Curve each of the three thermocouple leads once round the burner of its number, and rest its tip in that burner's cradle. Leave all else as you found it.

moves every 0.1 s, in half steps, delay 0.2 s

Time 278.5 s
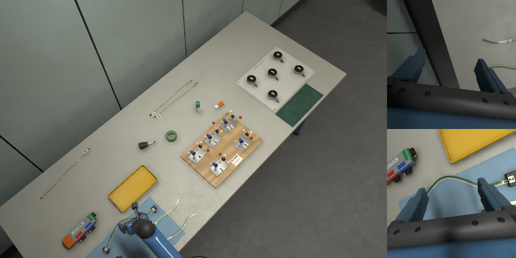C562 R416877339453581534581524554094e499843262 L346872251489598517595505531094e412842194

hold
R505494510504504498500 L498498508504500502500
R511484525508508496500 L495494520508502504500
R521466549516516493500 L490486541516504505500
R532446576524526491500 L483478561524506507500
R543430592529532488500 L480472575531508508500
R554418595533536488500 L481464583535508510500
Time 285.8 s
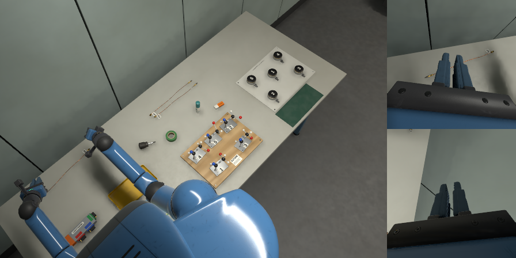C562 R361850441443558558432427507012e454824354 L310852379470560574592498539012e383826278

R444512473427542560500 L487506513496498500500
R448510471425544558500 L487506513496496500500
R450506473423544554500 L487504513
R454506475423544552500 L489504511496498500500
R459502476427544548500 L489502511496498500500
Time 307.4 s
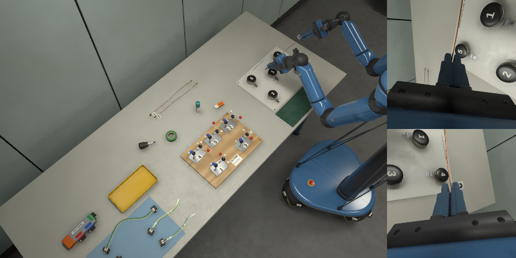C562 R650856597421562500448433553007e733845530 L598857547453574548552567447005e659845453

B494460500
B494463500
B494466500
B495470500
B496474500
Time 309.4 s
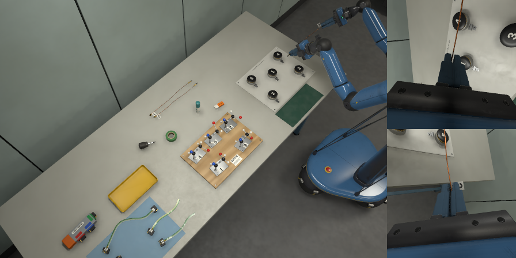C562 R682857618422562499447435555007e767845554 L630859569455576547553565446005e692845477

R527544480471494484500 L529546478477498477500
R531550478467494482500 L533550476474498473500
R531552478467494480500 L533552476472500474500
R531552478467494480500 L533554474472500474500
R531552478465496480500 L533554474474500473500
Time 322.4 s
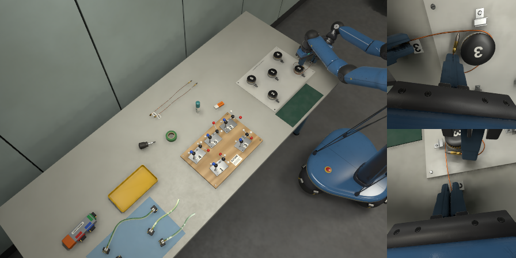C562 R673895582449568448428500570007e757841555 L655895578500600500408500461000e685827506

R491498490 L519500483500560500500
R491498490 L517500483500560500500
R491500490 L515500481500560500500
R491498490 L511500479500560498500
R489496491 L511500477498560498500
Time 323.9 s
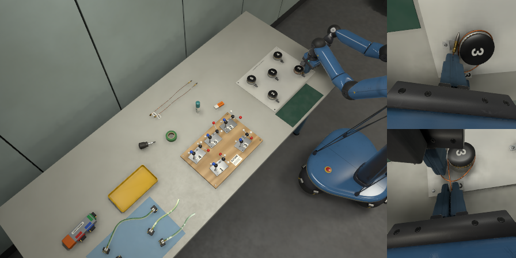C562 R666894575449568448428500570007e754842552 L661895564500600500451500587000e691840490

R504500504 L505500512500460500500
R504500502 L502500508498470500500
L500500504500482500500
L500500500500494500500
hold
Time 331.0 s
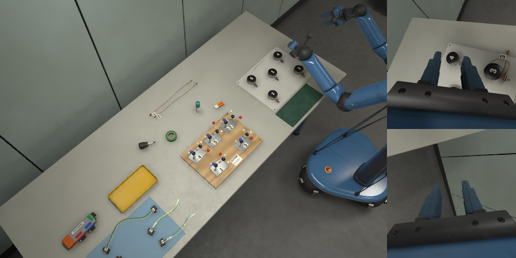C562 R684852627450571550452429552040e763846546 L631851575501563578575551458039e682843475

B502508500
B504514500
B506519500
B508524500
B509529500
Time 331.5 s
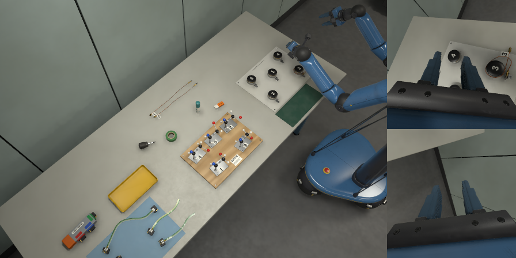C562 R680852625450571550452429552040e760846545 L628851573501563578575551458039e679843474

B510535500
B511539500
B513543500
B514548500
B516552500
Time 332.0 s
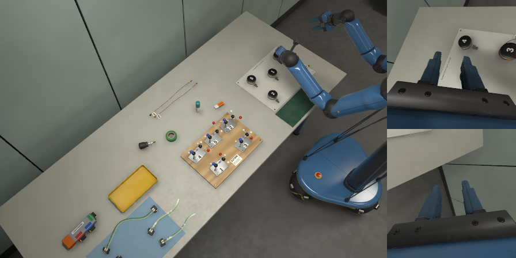C562 R663852616450571550452429552040e744846536 L610851563501563578575551458039e663843465

B517555500
B518558500
B518561500
B519564500
B519566500
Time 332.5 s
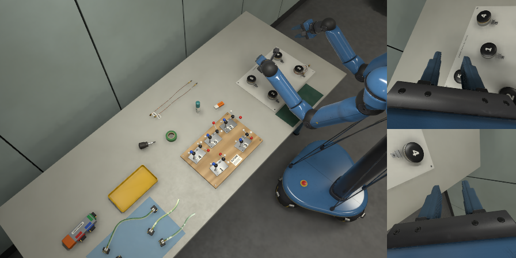C562 R635852601450571550452429552040e717846522 L582851549501563578575551458039e636843451

B520567500
B521568500
B521569500
B521569500
B521569500
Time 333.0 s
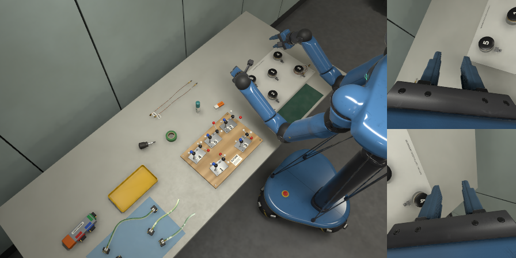C562 R600852582450571550452429552040e683846504 L548851530501563578575551458039e602843433

B520569500
B520568500
B520566500
B519564500
B518562500
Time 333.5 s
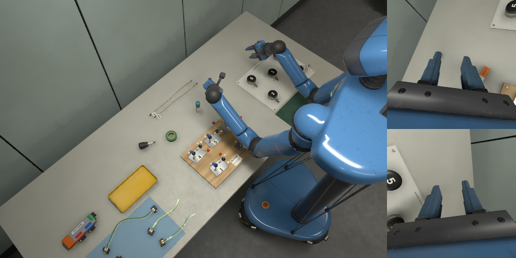C562 R565852563450571550452429552040e648846485 L512851511501563578575551458039e567843414

B518559500
B517555500
B515552500
B514549500
B514544500
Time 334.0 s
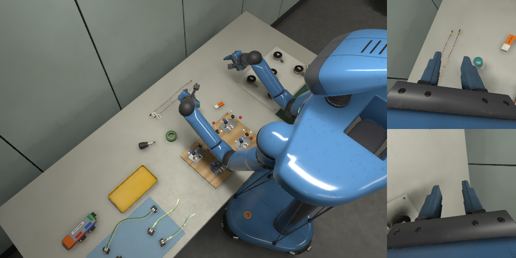C562 R535852547450571550452429552040e617846468 L482851495501563578575551458039e536843397

B512539500
B510535500
B509530500
B508525500
B506520500
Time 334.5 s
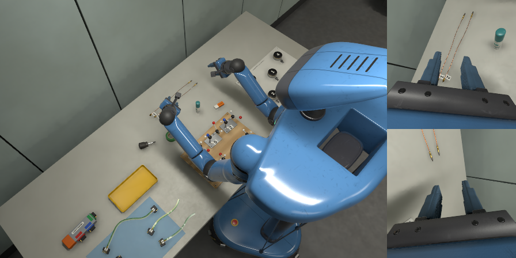C562 R514852536450571550452429552040e595846457 L461851484501563578575551458039e514843386

B504514500
B503509500
R504500502
hold
hold
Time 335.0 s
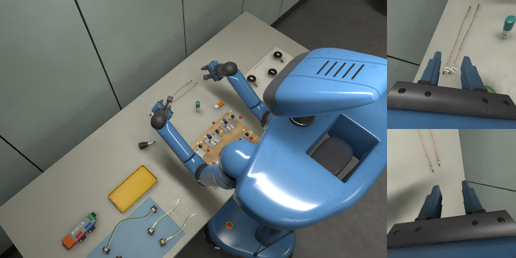C562 R506852532450571550452429552040e585846452 L453851480501563578575551458039e504843381

hold
hold
hold
hold
hold
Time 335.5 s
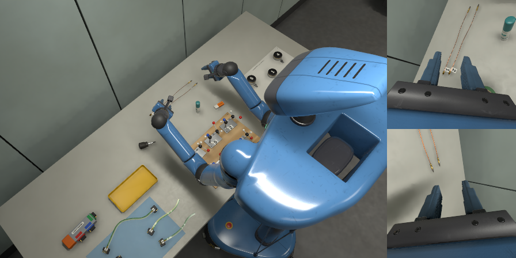C562 R507852532450571550452429552040e586846452 L454851480501563578575551458039e505843381

hold
R490504507494500494500 L490502507498502494500
R475512515487500487500 L475508517495504488500
R452522529477500475500 L454518531491506478500
R438530536466498466500 L438524540486508469500
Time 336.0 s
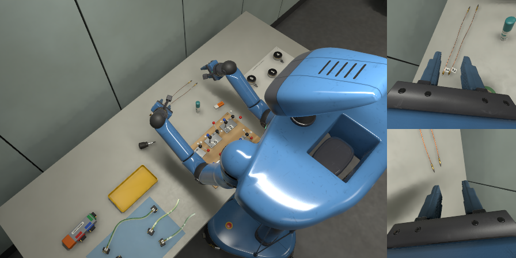C562 R505853533452574548450433554040e584845453 L453851481504563577576548457039e503843382

R446524531466498466500 L444520537486508469500
R461518522468500470500 L457514526486506471500
R471512516470500472500 L469510520487506475500
R479504511477498475500 L479504513489506479500
R488504505483498481500 L486502507491504482500
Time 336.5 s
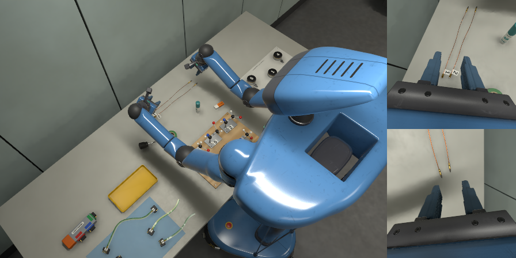C562 R491860541477595522435468569040e563827472 L439857491527568568582520447039e484826396

R494504502489500489500 L492502502495502490500
hold
hold
R502498498
L502498500
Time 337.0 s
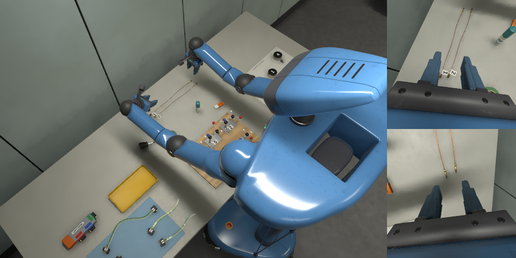C562 R489861543489599511431485571040e553811481 L436858492536568564582509444039e475813402

hold
R500502500 L500502500
R500512500e500510500 L500510500e500510500
R500524500e500524500 L500524500e500524500
R500536500e500536500 L500536500e500536500
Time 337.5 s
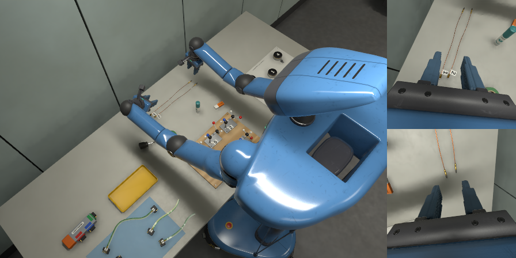C562 R489861543489599511431484571040e553811481 L436858492536568564582509444039e475813402

R500546500e500540500 L500546500e500538500
R500548500e500540500 L500546500e500538500
R500542500e500540500 L500540500e500538500
R502536498e500540500 L500536500e500540500
R502536498e500540500 L500536500e500538500
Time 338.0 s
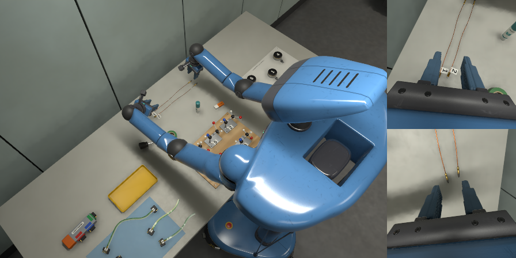C562 R489872543489599511431484571040e553820481 L436869492536568564582509444039e475822402

R500538500e500538500 L502538500e500538500
R500540500e500538502 L500540500e500538500
R500536500e500538500 L500538500e500540500
R500538500e500540500 L500538500e500540500
R500538500e500540500 L500538498e500540500
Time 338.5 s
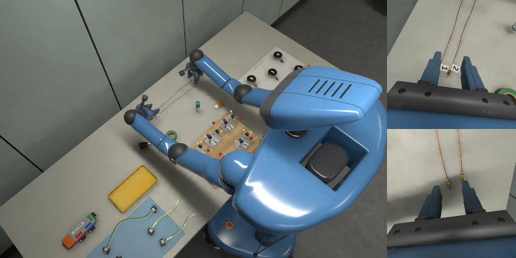C562 R489883543489599511431484571040e553831481 L436880492536568564582509444039e475832402

R502534498e500540500 L500534498e500540500
R502524500e500538502 L500524500e500540500
R500512500e498522502 L502512500e500524500
hold
hold
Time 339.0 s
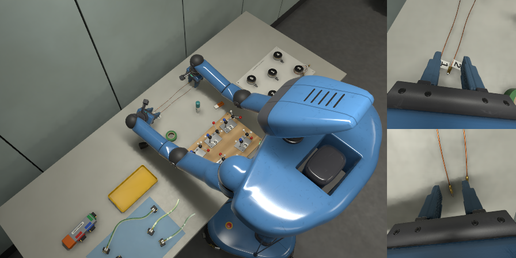C562 R489892543489599511431484571040e553842481 L436889492536568564582509444039e475844402

hold
hold
R500508500500498500477 L500508500500500500478
R500514498500494500500 L500514500500498500500
R502520498500494500500 L502520500
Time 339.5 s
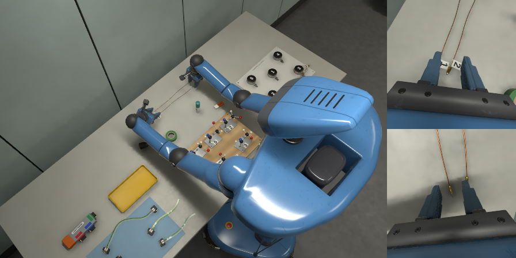C562 R489892543489599511431484571040e553843481 L436889492536568564582509444039e475844402

R502522498500494500500 L502524498
R500522498 L502522498
R500518500 L500518500
R500512500 L500514500
R500508500 L500508500
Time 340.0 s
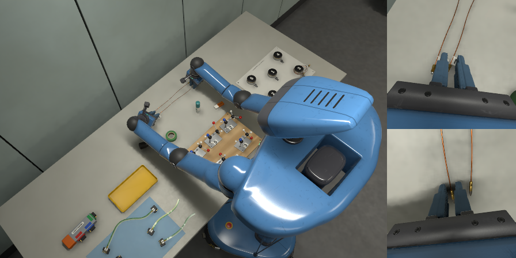C562 R489898542489599511428484567017e553844481 L436895492536568564583509445017e475845402

L500504500
hold
hold
R500506500500500500483 L500502500500498500483
hold
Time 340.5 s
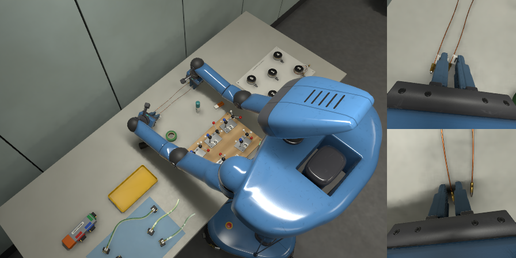C562 R489899542488599511428484567017e553843481 L436897492536568564583509445017e475844402

hold
hold
hold
hold
hold
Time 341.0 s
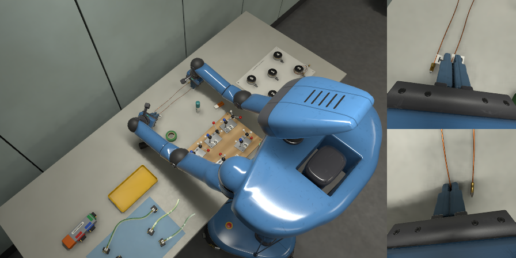C562 R489899542488599511428484567005e554844481 L437897492535568565583509445007e475845402

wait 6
L500500502
R500496500e500490502 L500494502e496486504
R500484500e500478502 L500480502e496472502
R500466500e500464502 L500464500500500500500e498462502
R500454498e498456502 L500454498e498456502
R500444498e498454502 L500444498e500456500
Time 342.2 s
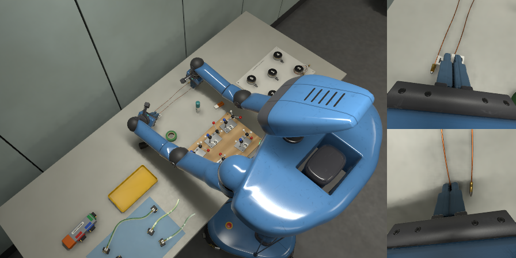C562 R489897542489599511428484567005e554841481 L436895492535568564583509445007e475842402

R500442498e500456502 L502442500e500458500
R500450500e500456502 L502450500e500458500
R500456500e500456502 L502456500e500456500
R500458500e500456502 L500458500e498454502
R500456500e500456502 L500456500e498454502
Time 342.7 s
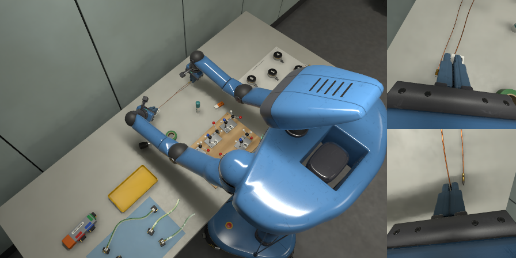C562 R489883542488599511428484567005e553829481 L436881492535568564583509445007e475830402

R502454498e500456502 L502454500e500456500
R502454498e500456500 L502454500e500456500
R500456500e500456502 L502456500e500456500
R500458500e498456502 L500458500e498456500
R500460500e500458500 L500460500e498456500
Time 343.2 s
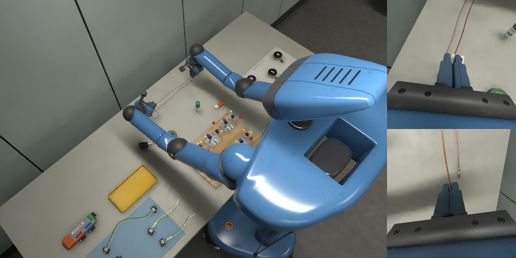C562 R489871542488599511428484567005e554817481 L436868492535568564583509445007e475818402

R500466498e500458500 L500466500e498454502
R500478498e500468500 L500478498e498464502
Le498486502
L500498500
hold
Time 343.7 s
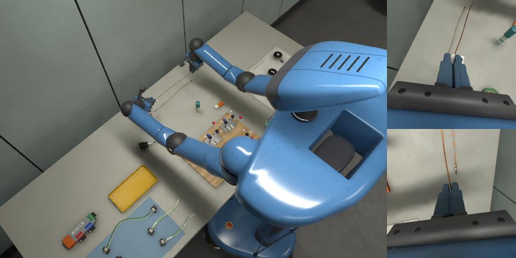C562 R489861542488599511428484567005e554806481 L436859492535568564583509445007e475806402

hold
hold
R503498490500502502500 L502498492500502504500
R505496476502504504500 L503498480503504510500
R506496458508508508500 L504498462505506516500
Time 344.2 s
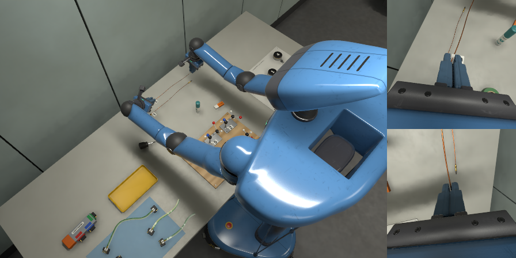C562 R489861542488599511428484567005e554806481 L436859492535568564583509445007e475806402

R509496439511510509500 L505496448505508522500
R512496423513510511500 L504494434507510526500
R511494413515510513500 L504494426509512526500
R511496409515510513500 L506496422509512524500
R511496409515508513500 L504498422509512522500
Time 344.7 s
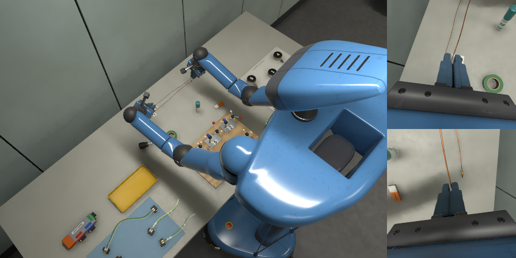C562 R491861529482596519434473571005e561822468 L437858481527571565577525441007e483821392

R511496409517506513500 L502498424509512520500
R511496409517506513500 L502496424511514517500
R509496409517506513500 L504496422511514517500
R509496409517506513500 L504498422513512517500
R511496409517506513500 L504498424513512517500
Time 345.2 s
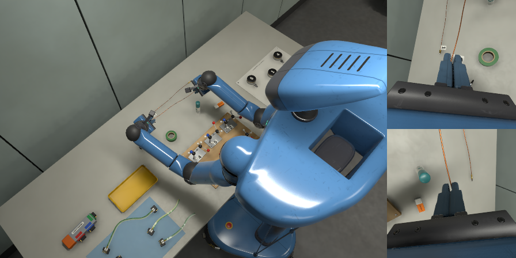C562 R494859504472589536444455570005e575837447 L437857459520569569562546436007e492833377

R509494411515506513500 L502496426513512517500
R508496421515506511500 L502496432513510515500
R506498434513504509500 L503498442511508511500
R505498452508502508500 L502500460506506508500
R502498470504502506500 L501500476504506504500
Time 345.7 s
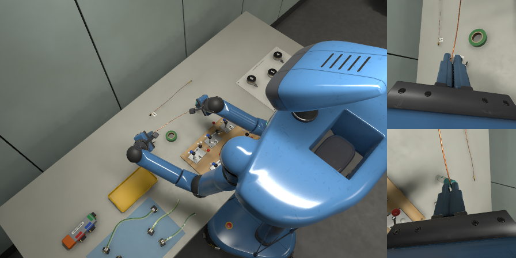C562 R497858480465578551455438564005e589843433 L438856438516564576547563437007e500839365

L499500490502504502500
R498500498
R500500500500500500500
hold
B500500499
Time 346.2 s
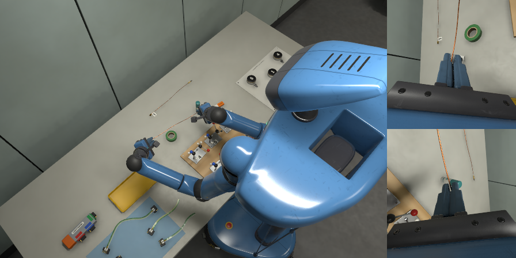C562 R498858473463575555459433562005e593844431 L438856432516562577542567438007e502840362

B498495491
B494488475
B490480458
R508498504 B487474446
B485470439
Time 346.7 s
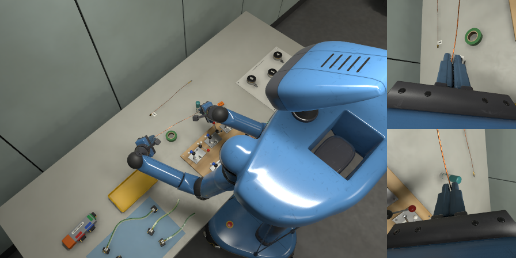C562 R503858476465575557461433563005e597844431 L442856437519561577540567437007e504840366

L508496502 B484470438
B485473443
B488478453
B492485467
B497493483
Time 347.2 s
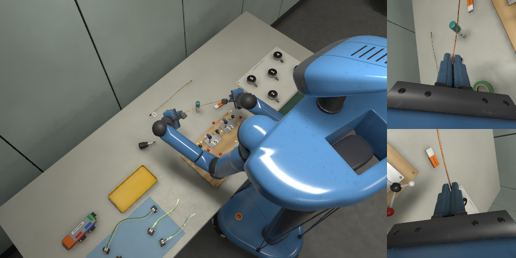C562 R545858497478575563476434571005e626844431 L477856472535562570524566429007e521840388

B500495488
B503490478
B504482462
B505476448
B505471439
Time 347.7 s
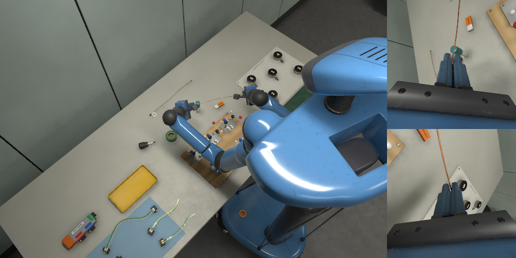C562 R560858502484574565482433572005e636844430 L490856484542561567518567428007e528840397

B505470438
B504473442
B503479452
B502485466
B501493484
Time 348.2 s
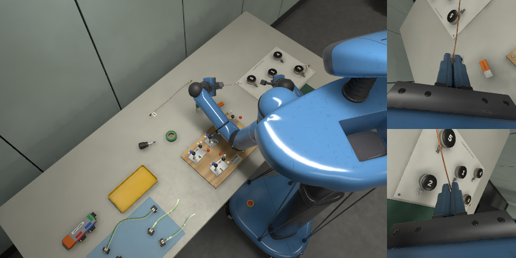C562 R602858519498575566499434575005e659844431 L530856516555562556501566425007e546840423

hold
hold
hold
hold
hold
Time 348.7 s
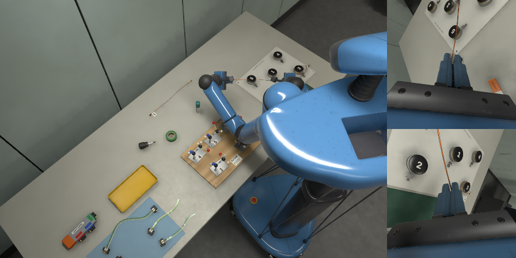C562 R613858520503575567503433574005e665844430 L541856522559562553497567426007e552840429

hold
hold
hold
hold
L500500500
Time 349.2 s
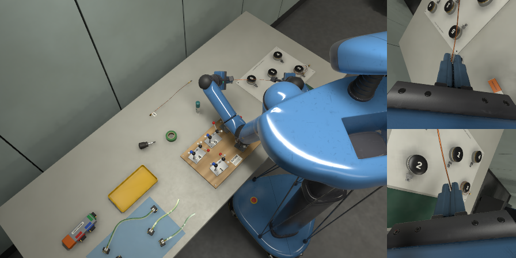C562 R613858520502575567503433574005e665844430 L541856522559562553497567425007e552840429

hold
hold
hold
hold
hold
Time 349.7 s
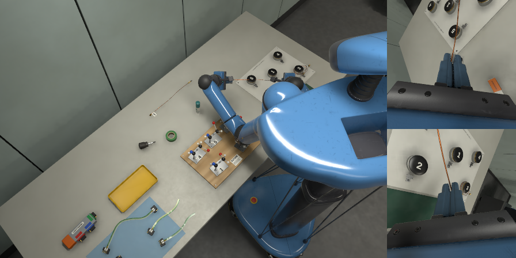C562 R613858520502575567503433574005e665844430 L541856522559562553497567425007e551840429

hold
R502506498496500500500 L502506498496500498500
R502514496490500501500 L504514498490502499500
R502526496482500501500 L504524496482504497500
R504538494474500501500 L504536494474504493500
R504546492468500502500 L506546494467506492500
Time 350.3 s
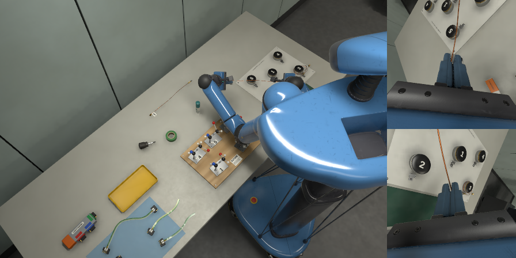C562 R613860520502578563504437578005e665844431 L541858522560564549497563422007e551840429

R503552490464500502500 L506550494463506492500
R503554490462500502500 L506552492461506492500
R503554490462500502500 L506552492461504492500
R503554490462500502500 L506552492463504492500
R503552488462500502500 L504552492463504492500
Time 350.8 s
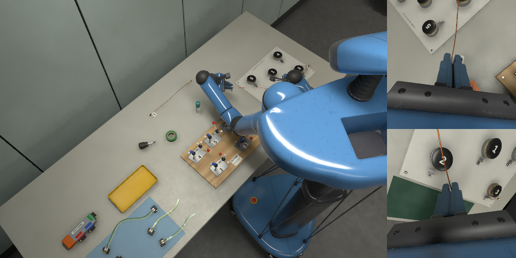C562 R615874517502594535504465594005e662843437 L542871520567571523496534406007e547836438

R503546490466500504500 L504548494465502492500
R504540492472500504500 L504540494472500494500
R502528494480500501500 L502528496480500495500
R500516496488500501500 L502516498486500497500
R500508498494500500500 L502506498
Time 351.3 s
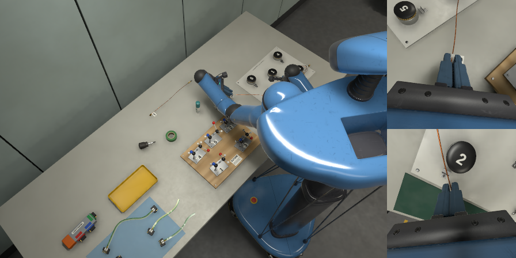C562 R616887515500600504505496600005e659840445 L543884518573569500496504400007e541827450

R500502498 L502502498
hold
hold
R500498500
hold
